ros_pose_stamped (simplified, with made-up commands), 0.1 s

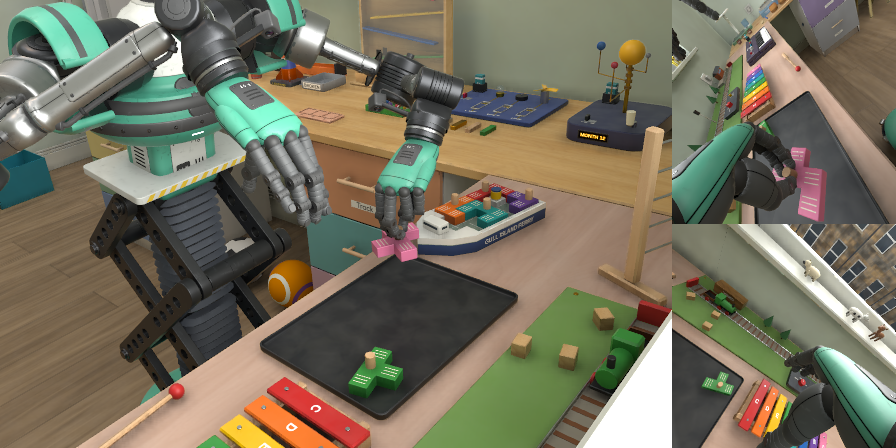R 525 -208 290, 0 0 -100, 100 0 0, 96, tips 15 -12 123, 21 106 124, 4 106 125, -13 107 122, -28 104 102. L 487 55 120, 1 0 -100, -9 100 0, 5, tips 15 -35 124, 24 -57 125, 6 -55 125, -10 -42 56, -22 -42 51. Base. Camera 1032 -653 591, -62 64 -46, 75 66 -8
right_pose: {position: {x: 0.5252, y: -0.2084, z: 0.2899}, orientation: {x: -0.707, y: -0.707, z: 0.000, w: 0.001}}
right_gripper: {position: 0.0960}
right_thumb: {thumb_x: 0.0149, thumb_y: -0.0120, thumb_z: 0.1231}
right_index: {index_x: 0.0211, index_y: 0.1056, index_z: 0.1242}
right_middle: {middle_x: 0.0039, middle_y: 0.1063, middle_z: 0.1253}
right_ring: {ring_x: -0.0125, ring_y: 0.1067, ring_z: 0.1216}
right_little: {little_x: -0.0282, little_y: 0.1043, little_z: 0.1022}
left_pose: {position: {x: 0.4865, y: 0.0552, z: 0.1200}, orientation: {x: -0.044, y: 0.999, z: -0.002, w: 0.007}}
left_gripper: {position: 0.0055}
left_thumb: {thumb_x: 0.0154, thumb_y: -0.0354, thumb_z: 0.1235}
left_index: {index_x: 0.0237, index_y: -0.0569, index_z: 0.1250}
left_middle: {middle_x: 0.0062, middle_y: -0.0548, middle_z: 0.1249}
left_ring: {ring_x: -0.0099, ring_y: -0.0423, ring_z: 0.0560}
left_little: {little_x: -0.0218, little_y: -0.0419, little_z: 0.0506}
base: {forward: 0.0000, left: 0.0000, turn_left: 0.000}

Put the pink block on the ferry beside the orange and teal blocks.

right_pose: {position: {x: 0.5252, y: -0.2084, z: 0.2901}, orientation: {x: -0.707, y: -0.707, z: 0.000, w: 0.000}}
left_pose: {position: {x: 0.4860, y: 0.0754, z: 0.1204}, orientation: {x: -0.133, y: 0.991, z: -0.002, w: 0.007}}
left_gripper: {position: 0.0000}
left_thumb: {thumb_x: 0.0161, thumb_y: -0.0451, thumb_z: 0.1204}
left_index: {index_x: 0.0229, index_y: -0.0511, index_z: 0.1229}
left_middle: {middle_x: 0.0057, middle_y: -0.0506, middle_z: 0.1230}
left_ring: {ring_x: -0.0100, ring_y: -0.0425, ring_z: 0.0558}
left_little: {little_x: -0.0215, little_y: -0.0420, little_z: 0.0504}
